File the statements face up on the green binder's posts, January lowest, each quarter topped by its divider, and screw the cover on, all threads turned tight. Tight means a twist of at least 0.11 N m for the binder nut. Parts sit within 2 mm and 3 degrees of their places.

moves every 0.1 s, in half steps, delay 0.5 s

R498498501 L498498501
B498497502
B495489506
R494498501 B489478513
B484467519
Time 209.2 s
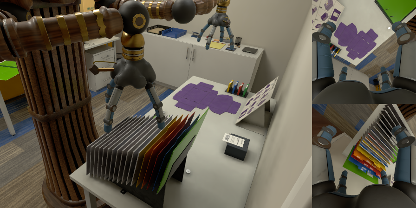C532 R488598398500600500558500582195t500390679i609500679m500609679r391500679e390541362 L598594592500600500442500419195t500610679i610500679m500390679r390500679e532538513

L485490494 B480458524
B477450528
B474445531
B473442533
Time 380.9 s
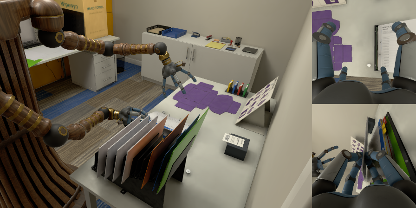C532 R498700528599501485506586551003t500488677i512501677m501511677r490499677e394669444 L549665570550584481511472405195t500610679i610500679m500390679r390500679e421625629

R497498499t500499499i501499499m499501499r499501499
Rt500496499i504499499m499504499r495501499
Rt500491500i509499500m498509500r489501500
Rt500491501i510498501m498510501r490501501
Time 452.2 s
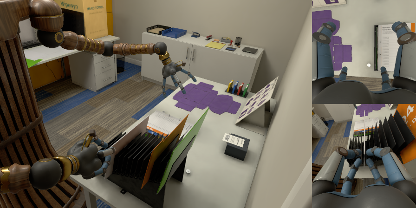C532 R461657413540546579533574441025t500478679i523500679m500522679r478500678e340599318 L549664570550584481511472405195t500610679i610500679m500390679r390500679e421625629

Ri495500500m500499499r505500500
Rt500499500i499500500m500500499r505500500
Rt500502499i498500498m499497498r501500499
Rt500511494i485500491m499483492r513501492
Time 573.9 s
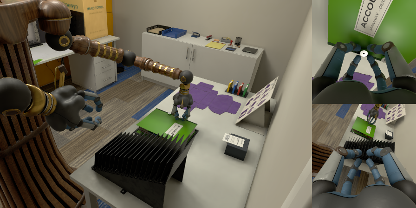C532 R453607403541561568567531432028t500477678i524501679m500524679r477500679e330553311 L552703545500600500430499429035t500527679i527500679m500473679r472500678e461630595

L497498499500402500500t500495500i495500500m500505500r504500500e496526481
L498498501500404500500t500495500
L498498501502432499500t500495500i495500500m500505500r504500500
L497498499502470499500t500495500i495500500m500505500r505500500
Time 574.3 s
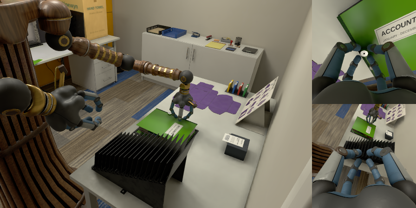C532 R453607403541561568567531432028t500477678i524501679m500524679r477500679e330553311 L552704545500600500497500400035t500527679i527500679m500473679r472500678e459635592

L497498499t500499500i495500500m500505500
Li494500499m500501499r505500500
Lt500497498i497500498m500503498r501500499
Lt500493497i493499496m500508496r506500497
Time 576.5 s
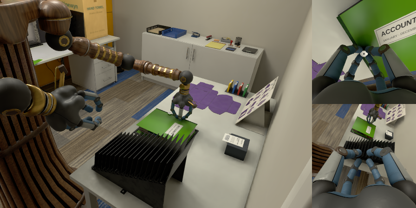C532 R453607403541561568567531432028t500477678i524501679m500524679r477500679e330553311 L552704545500600501460500408018t500519679i519499679m499481679r481501678e460632594

L498498501500598500500e511474503
L497496499500596500500
L497498499500596500500i487504493m503513493r511497494e512476500
L498498501500598500500e515464503
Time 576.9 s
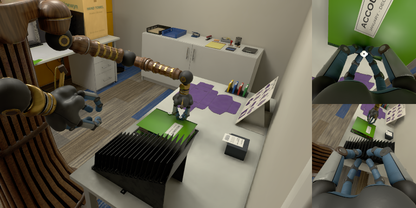C532 R453607403541561568567531432028t500477678i524501679m500524679r477500679e330553311 L552704545500600500408500460018t500519679i519499679m499481679r481501678e461627596

L498496501500598500500
L498498501500596500500e512476498
L497498499500594500500
L497496499500592500500
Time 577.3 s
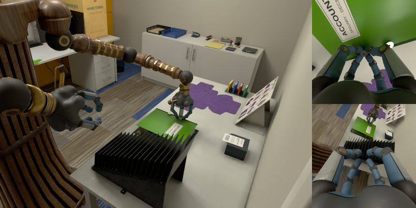C532 R453607403541561568567531432028t500477678i524501679m500524679r477500679e330553311 L552704545500600500405500532018t500519679i519500679m499481679r481501678e463621598

L497498499500592500500e510482497
L497498499500594500500
L497496499500594500500
L498498501500594500500i487501493m503513493r511499494e510488494
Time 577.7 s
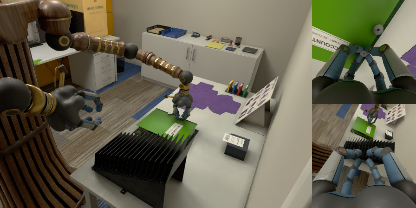C532 R453607403541561568567531432028t500477678i524501679m500524679r477500679e330552311 L552704545500600501451500587018t500519679i519501679m500481679r481499678e465615599

L497498499500594500500
L497496499500594500500e509486495
L498498501500594500500
L498498501500594500500e507486496
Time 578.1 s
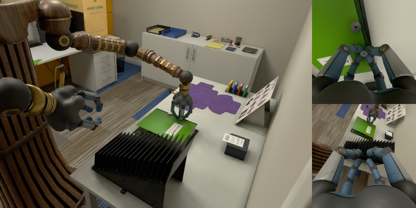C532 R453607403541561568567531432028t500477678i524501679m500524679r476500679e330553311 L552704545500600500520500598018t500519679i519501679m500481679r481499678e465612599

L497496499500592500500
L497498499500592500500
L497498499500594500500e508492493
L497496499500594500500i486501492m502513493r510500494e510478494
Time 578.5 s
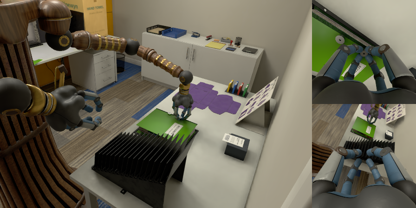C532 R453607403541561568567531432028t500477678i524501679m500524679r477500679e330553311 L552704545500600500580500560018t500519679i519501679m501481679r481500678e466609600

L498498501500572500500t500495498i493500497m501507497r505500498e509476495
L498496501500536500500t500501500i500500501m500501500r501500500
Li501500500m500499500r499500500
Lt500501499i502501499m500499499r499499499
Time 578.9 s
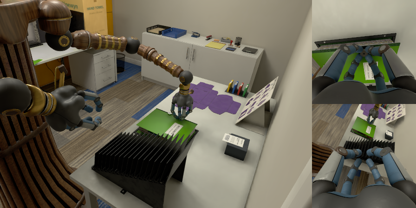C532 R453607403541561568567531432028t500477678i524501679m500524679r477500679e330553311 L552704545500600500600500494018t500519679i519501679m501481678r481500678e467606600

L497498499497478499500t500502499i502501499m500498499r498499499
L497498499499442498500t500503500i503500500m500497500r498500500
L497498499500416500500t500506500i506499500m500493500r494500500
L498498501500406500500m500495500r495500501
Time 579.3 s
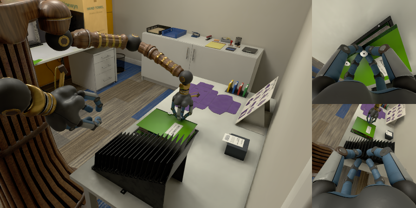C532 R453607403541561568567531432028t500477678i524501679m500524679r477500679e330553311 L552704545500600501592500461021t500520679i520500680m500480679r480500678e468603599

L498498501500406500500
L497500499500406500500
L498498501500406500500e502514492
L498498501500406500500
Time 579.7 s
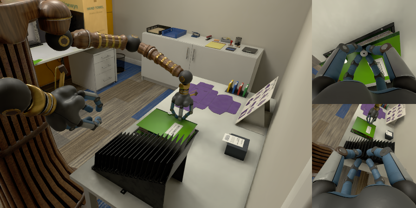C532 R453607403541561568567531432028t500477678i524501679m500524679r477500679e330553311 L552704544500600500600500497028t500524679i524501679m500476679r477500678e467605600

L498498501500406500500e504514491
L497498499500408500500
L497498499500408500500e504514491
L497500499500406500500
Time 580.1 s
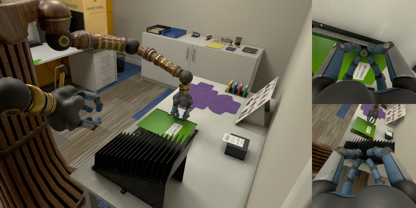C532 R453607403541561568567531432028t500477678i524501679m500524679r477500679e330552311 L552704545500600500577500564034t500527679i527500679m500473678r473500678e466609600

L500498500500406500500e502514492
L498498501500406500500
L497498499500408500500
L497498499500408500500e501516490
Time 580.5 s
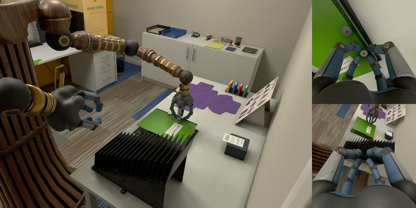C532 R453607403541561568567531432028t500477678i524501679m500524679r477500679e330552311 L552704545500600500516500599034t500527679i527500679m500473678r473500678e465612600

L497498499500406500500
L497496499500404500500e503518489
L497498499500402500500
L498498501500402500500e500518491
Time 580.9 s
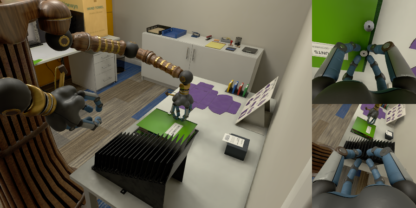C532 R453607403541561568567531432028t500477678i524501679m500524679r477500679e330553311 L552704545500600500447500585034t500527679i527500679m500473678r473500678e464616599

L498498501500402500500
L498500501500404500500
L497500499500404500500e499522489
L497498499502402499500
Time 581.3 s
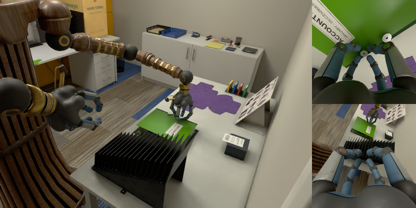C532 R453607403541561568567531432028t500477678i524501679m500524679r477500679e330553311 L552704544500600500404500528034t500527679i527500679m500473678r473500678e463620598

L497496499502402499500e499518489
L499498498500402500500
L497498499500402500500
L498500501500402500500e497526486
